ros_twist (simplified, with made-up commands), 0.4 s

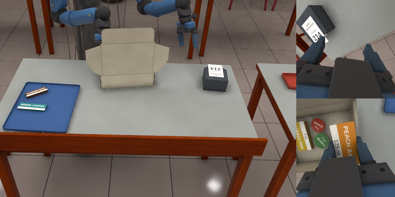R 386 -146 125, 32 -14 -94, -39 -92 1, 50. L 553 262 171, 34 3 -94, -94 -10 -34, 94. Base. Camera 1682 -820 1045, -62 46 -63, 56 83 5

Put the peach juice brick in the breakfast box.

right_twist: {linear: {x: 0.076, y: 0.024, z: -0.166}, angular: {x: 0.01, y: 0.01, z: -0.10}}
right_gripper: {position: 0.048}
left_twist: {linear: {x: 0.000, y: 0.000, z: 0.000}, angular: {x: 0.00, y: 0.00, z: 0.00}}
left_gripper: {position: 0.094}
cmd_vel: {linear: {x: 0.000, y: 0.000}, angular: {z: 0.000}}
